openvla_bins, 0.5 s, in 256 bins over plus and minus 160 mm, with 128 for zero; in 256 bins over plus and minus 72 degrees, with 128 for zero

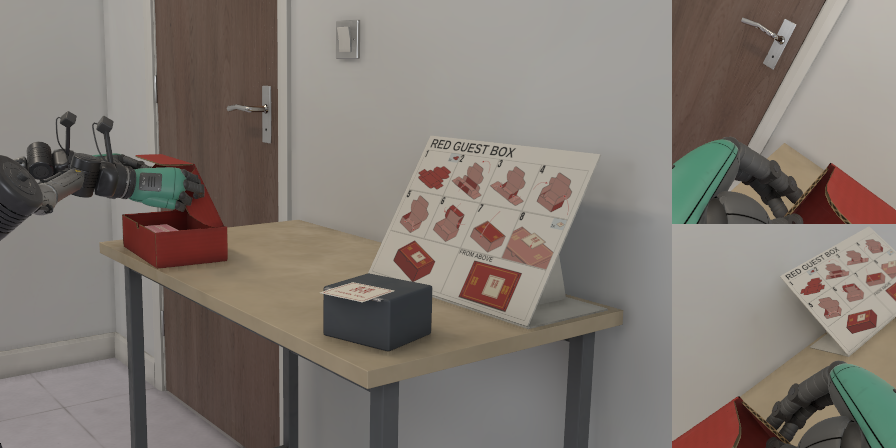R -284 -63 1706, 32 22 92, 95 -6 -32, 3, tips 17 42 123, 25 61 127, 8 60 128, -10 42 56, -22 41 51. L -404 -96 1892, 92 40 -5, -18 29 -94, 4, tips 17 -42 124, 27 -63 128, 7 -60 126, -10 -42 56, -22 -41 52. Base. Camera 1146, 1 -98 -18

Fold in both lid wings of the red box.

119 156 124 133 129 120 0 128 128 128 128 128 128 128 128 128 128 129 127 128 128 128 117 155 129 132 130 121 0 128 130 129 128 127 129 128 127 129 128 128 128 128 128 128 128 128 128
